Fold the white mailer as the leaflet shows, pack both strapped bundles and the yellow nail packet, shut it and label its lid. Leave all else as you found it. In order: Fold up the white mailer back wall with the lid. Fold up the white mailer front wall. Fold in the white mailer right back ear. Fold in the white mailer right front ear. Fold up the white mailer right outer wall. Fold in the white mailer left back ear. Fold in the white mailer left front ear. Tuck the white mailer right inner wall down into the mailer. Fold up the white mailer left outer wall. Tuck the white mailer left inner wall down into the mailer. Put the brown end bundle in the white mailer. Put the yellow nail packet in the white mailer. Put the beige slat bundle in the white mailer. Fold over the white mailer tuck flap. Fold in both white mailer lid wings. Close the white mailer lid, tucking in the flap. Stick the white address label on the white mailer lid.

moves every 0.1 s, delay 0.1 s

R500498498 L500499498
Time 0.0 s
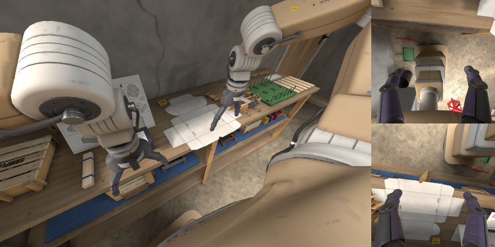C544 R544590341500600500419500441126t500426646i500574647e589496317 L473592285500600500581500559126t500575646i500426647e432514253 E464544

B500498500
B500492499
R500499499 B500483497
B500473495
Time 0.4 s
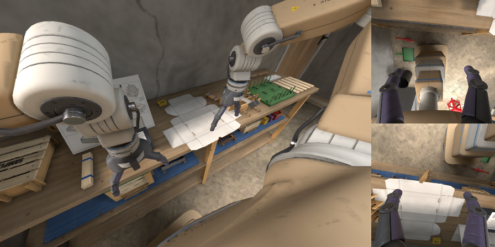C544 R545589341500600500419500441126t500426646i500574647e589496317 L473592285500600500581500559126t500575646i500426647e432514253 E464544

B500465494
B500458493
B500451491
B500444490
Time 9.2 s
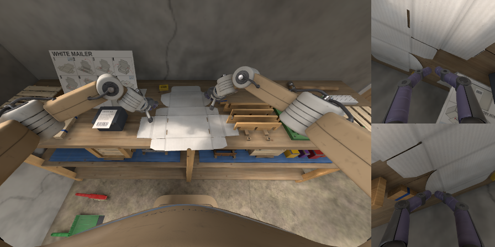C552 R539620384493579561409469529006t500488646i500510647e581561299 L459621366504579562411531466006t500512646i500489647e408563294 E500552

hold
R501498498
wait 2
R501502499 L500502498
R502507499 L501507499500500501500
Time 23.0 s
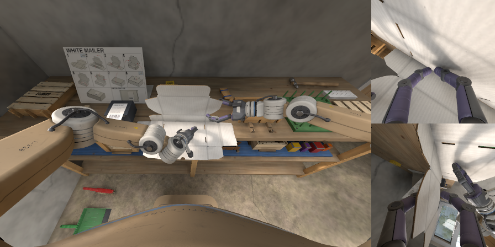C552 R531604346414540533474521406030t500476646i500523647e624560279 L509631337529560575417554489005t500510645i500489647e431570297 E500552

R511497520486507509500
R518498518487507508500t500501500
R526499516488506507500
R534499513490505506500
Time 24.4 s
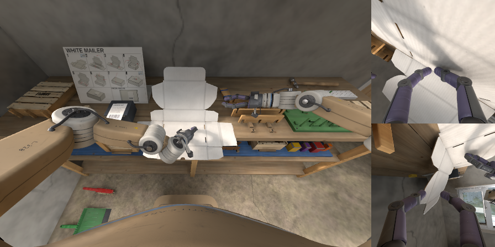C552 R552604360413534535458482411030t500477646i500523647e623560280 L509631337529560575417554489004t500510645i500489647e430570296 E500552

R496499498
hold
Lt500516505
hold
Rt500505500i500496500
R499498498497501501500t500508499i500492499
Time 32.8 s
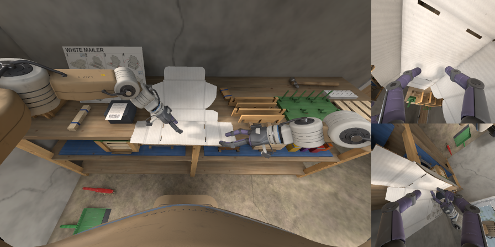C552 R546611316427563526445468423050t500466646i500532647e637557262 L493625338548587508464511593050t500534646i500467647e418541301 E500552

R515501535501493493500 L491504499506513502500
R513503533501494494500 L492504499505511502500
R509504531501496494500 L493505499504508502500
R506505529501498494500 L495505499503506501500
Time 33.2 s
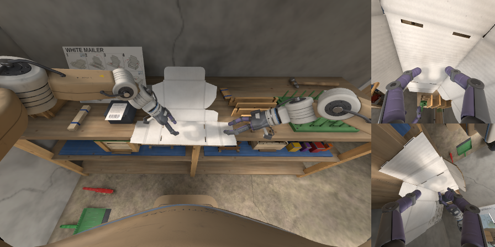C552 R551612328430568521449473418050t500466646i500532647e633556269 L490627338547588507479503598050t500534646i500467647e418541301 E500552

R502505528500499494500 L497507500
R500507526499500495500 L499509500
R499507525499500495500 L500509500
R499507523499500495500 L500507500
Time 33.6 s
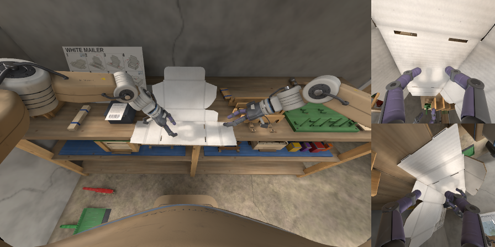C552 R553615341434573519450476417050t500466646i500532647e625556279 L489630338547588507485500599050t500534646i500467647e418543301 E500552

R498504518 L499507500
R498502512500501497500 L499508499i500501500
R499501506
hold
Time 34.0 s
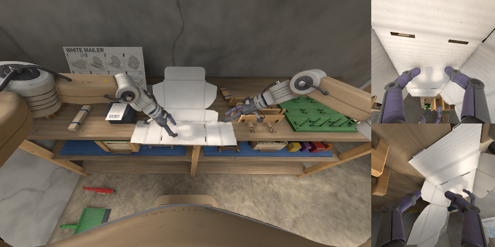C552 R553618349438576518449478417050t500466646i500532647e618555286 L490631339547588507485500599051t500532646i500465646e419544301 E500552

R500499499 L499508498500500501500
Lt500495500i500508500
R499499499 Lt500490499i500515498
R497502502 Lt500486497i500521496
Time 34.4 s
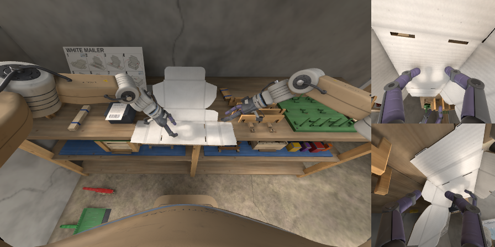C552 R553618349439577518448478417050t500466646i500532647e617555287 L490631340547588507485500599051t500532645i500465646e419544301 E500552

R494506506500500499500 Lt500488497
R489511511 Lt500494499i500507499
R483515516499500498500 L499506493t500507502i500485504
R478513514 Lt500509502
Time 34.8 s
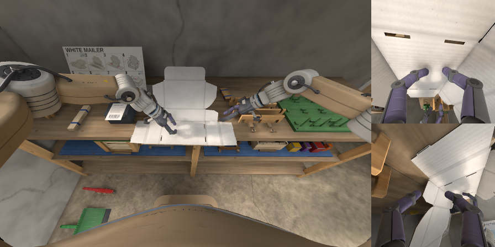C552 R550622353439577518448478417050t500466646i500532647e610556291 L490632340547588509484498599028t500527644i500483643e419544301 E500552

R483506507 Lt500509502i500485503
Lt500508502i500485503
Lt500508503i500484503
L500499499500500500500t500508503i500483503
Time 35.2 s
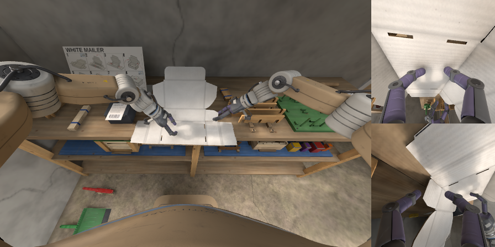C552 R545625356440578517448478417050t500466646i500532647e606556293 L490631340547588509485498599039t500531645i500476644e419544301 E500552

R499499499 Lt500509502i500484503
Lt500506501i500486502
Lt500497499
Lt500495499
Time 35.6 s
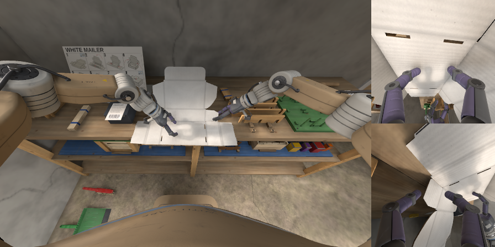C552 R545625356440578517448478418050t500466646i500532647e606556293 L490631340547588509485498599058t500539647i500465646e419543301 E500552

Lt500495499i500493502
Li500495501
Li500496501
Li500497501
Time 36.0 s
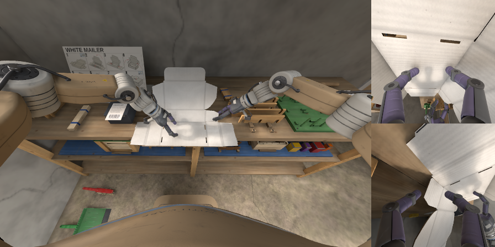C552 R545625356440578517448478418050t500466646i500532647e606556293 L490631340547588508485499599056t500534646i500462647e419543301 E500552

Li500499501
R497499499 L499503497i500500501
R493500500 L499508495499500501500i500501501
R488500498501499501500 L499511494i500501501
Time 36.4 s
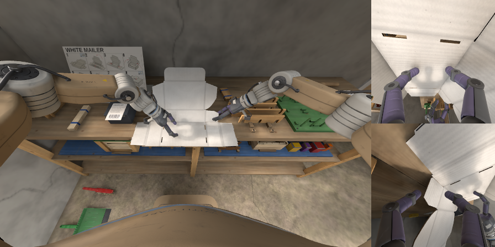C552 R544625356440578517448478418050t500466646i500532647e605557294 L490631339547588507485500599054t500534646i500463647e419544301 E500552

R486496492502499505500 Li500501501
R486491484503500510500 Lt500499500i500501501
R491486478504500514500 Li500501501
R491484474505500517500 Lt500498500i500502502
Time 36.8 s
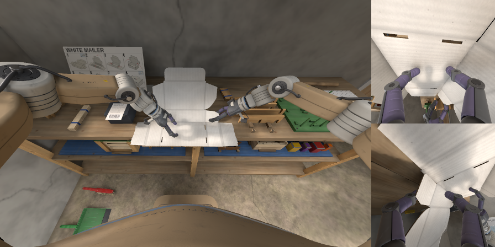C552 R539623352433572519450476417050t500466646i500532647e608560291 L490631339548588507485500599054t500535646i500464646e419544301 E500552

R487484474505500517500
R480485479504499515500 Lt500497500i500503502
R472488486503497512500t500502500
R468493494502495508500 Lt500496500
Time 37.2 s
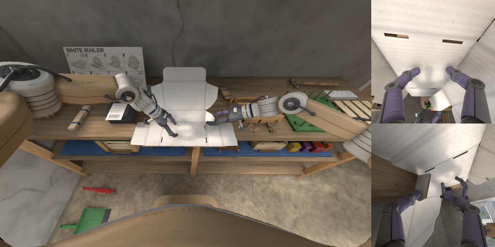C552 R533617344420555523456471415051t500465646i500533647e618567281 L490631339548588507485500599054t500535646i500465647e419544302 E500552

R467498502501493504500 Li500504501
R471504511501492501500t500503500
R474508517500492501500 Lt500495499
R480510518500494500500 Li500505501
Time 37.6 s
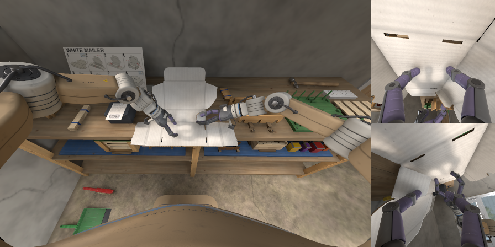C552 R521617346415550515467470411049t500467646i500533647e610569286 L490631339548588507485500599054t500535646i500465647e419544302 E500552

R487508513500496499500
Rt500499500 Lt500495500i500506501
R501499499
R509495491501503500500t500498500
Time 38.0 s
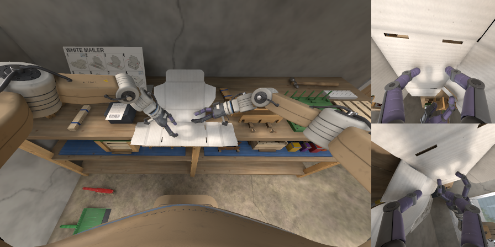C552 R516620350414550511471470409048t500468646i500533647e600568292 L490631339548588507485500599052t500533646i500465647e419544301 E500552

R519490481501506499500t500498500 Li500507501
R527487473502506497500t500498500 Lt500496500
R533488471504503495500
R536493472507499492500 Li500508501
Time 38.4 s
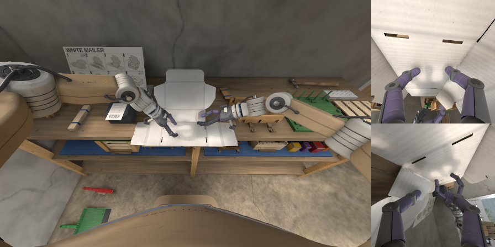C552 R525617342417552518464473411050t500467646i500533647e611569285 L490631339548588507485500599052t500534646i500465647e419544301 E500552

R538498475509496488500
R539504475510493486500 Li500508501
R540507474511491486500
R538509473510490488500 Li500509500
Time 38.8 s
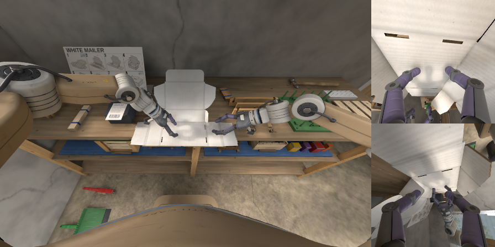C552 R541618332425563521467492406050t500466646i500533647e625564275 L490631339548588507485500599052t500534646i500465647e419544302 E500552

R536511471509489489500
R530512471507490489500
R519512471505491489500 Li500509500
R502510475503494490500
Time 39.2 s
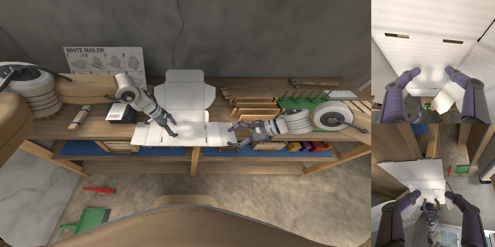C552 R556623319434573519482509402050t500466646i500533647e635559264 L490631339548588507485500599051t500534646i500466647e419544302 E500552

R487508481501497492500 Lt500496499i500509500
R477504490499498495500 Li500510500
R472499499e486504521
R475495508500500502500
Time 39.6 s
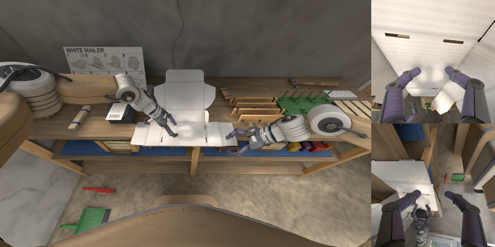C552 R549626315440578517486511402050t500466646i500533647e632561269 L490631339548588507485501599050t500533646i500466646e419544302 E500552

R482492516502500506500
R488490521504500512500
R492488525505500516500
R491488526505501517500 Lt500497500i500510500
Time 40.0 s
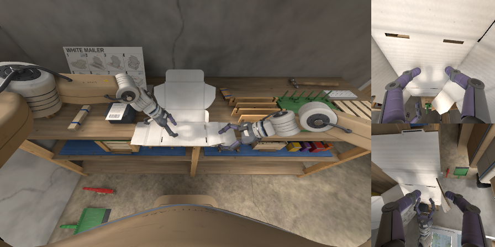C552 R543623321431570519485512402051t500466646i500533647e630562271 L490631339548588506485501599050t500533646i500466646e419544302 E500552

R484488525505501517500i500499499
R476490520505501514500
R470493512504500509500
R467497502502500505500 Li500510500
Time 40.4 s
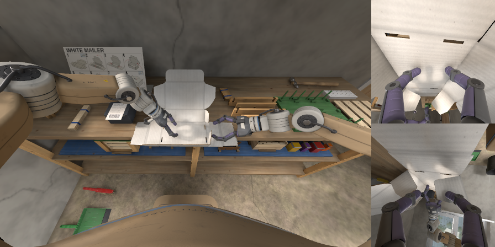C552 R536619331418553524481515403051t500466646i500533646e628567271 L490631339548588507485500599050t500533646i500466646e419544302 E500552

R468499493i500499500
R471503486 Li500511500
R474507481
R480508481
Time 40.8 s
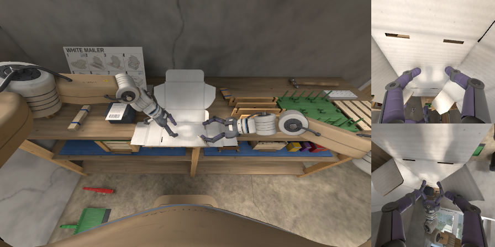C552 R524619328417550524481515403049t500466646i500532646e623571274 L490631339548588507485500599050t500533646i500466646e419544302 E500552

R487506486 Lt500498501
Ri500501501
R501499501i500502501
R510495510
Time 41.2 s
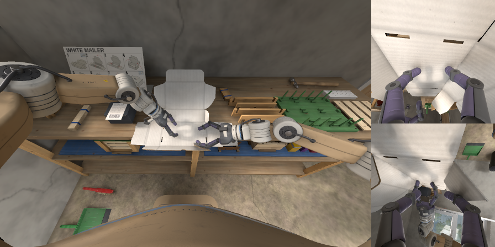C552 R519621323417550524481515403049t500466646i500532646e621575274 L490631339548588507485500599050t500533646i500466647e419544302 E500552

R522491519499501500500
R531490523496502499500
R536491523493504497500
R539494520489507495500
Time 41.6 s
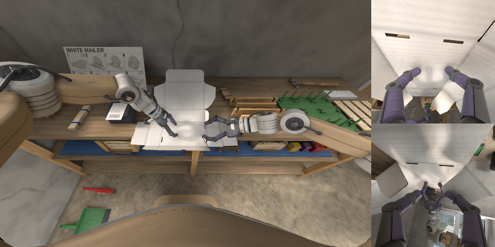C552 R529618331418552524479512403051t500466646i500533647e623571274 L490631339548588507485500599050t500533646i500466647e419544302 E500552

R539497515486508494500 Lt500499500i500512500
R535499511486508494500
R526499507489506495500
R514499504494504497500
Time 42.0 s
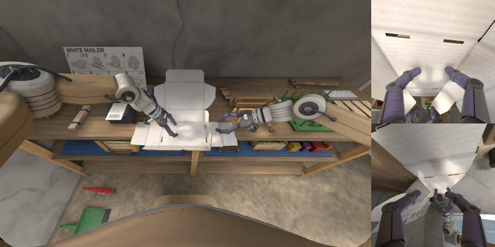C552 R546618337425562522468495405051t500466646i500533647e626563275 L490631339548588507485500599050t500533646i500467647e419544302 E500552

R506499502
R501499500499500499500 Li500511499
hold
Lt500499499
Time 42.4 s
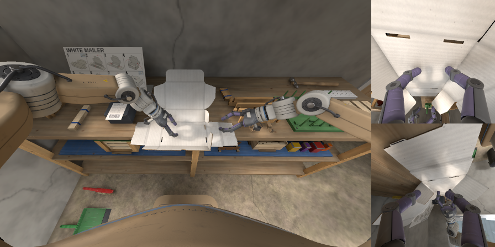C552 R547618338426564521467493406051t500466646i500533647e626562276 L490631339548588507485500599050t500533646i500467647e419544302 E500552

R500500497501502500500t500511500i500489500
R502501491502504502500t500512500i500487500
R505502480505509505500t500512500i500487500
R509504466508515508500t500512500i500487499e530504449
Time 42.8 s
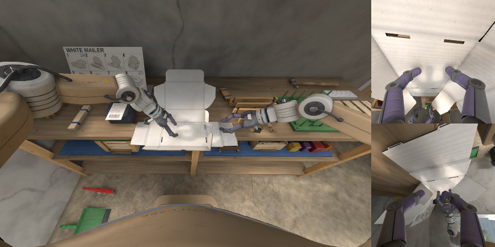C552 R548618336426562525464494407031t500476646i500524647e628563273 L490631339548588506485501599050t500534645i500467646e419544302 E500552

R512505455510520510500t500505500i500495499 Lt500498501
R511505452511522512500t500511496i500482493
R508508453512523512500t500505500i500495500
R503513460511524511500 L498510499
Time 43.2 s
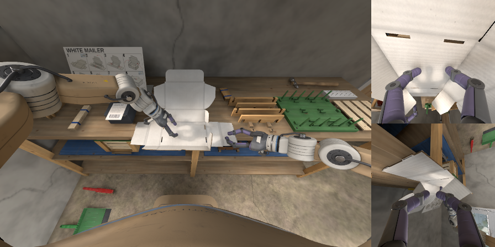C552 R553621317430544556437500422003t500489644i500508644e640564246 L490631339548588507485500599050t500534646i500467646e419544302 E500552

R496519469510525509500t500499501i500501502
R489525477509525506500t500513494i500481491
R485529485507524504500t500500501i500500501
R484530493506521504500t500498502 Li500511500
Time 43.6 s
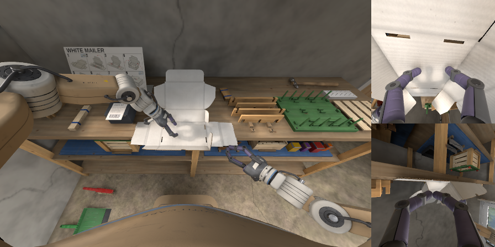C552 R551628309447532579417500444000t500492644i500505644e636577237 L490631340548588507485500599050t500534646i500467646e419544302 E500552

R486526502505516503500
R490520511504510501500i500503501
R493514518502506500500
R496507523
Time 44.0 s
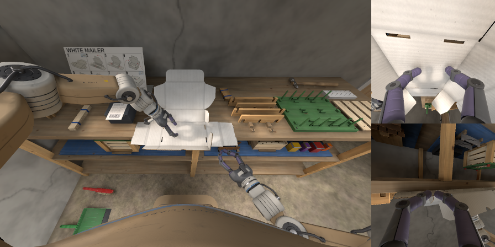C552 R547639312463524590408500462005t500489646i500510647e618598232 L490631340548588507485500599050t500534646i500467647e419544302 E500552

R497499522500500500500
R499490517499497500500e507493516
R499484510498493499500e517485517
R499479507496489498500
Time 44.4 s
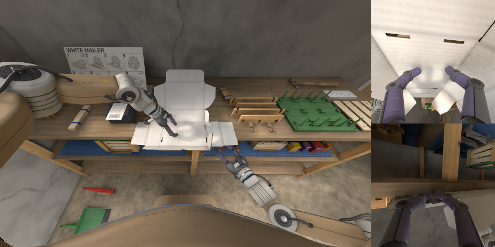C552 R547637319461525589408500460005t500489646i500511647e618598236 L490631340548588507485500599050t500534646i500467647e419544302 E500552

R497477507494487496500
R494475507491485495500
R491476506489485494500
R487477505488487492500
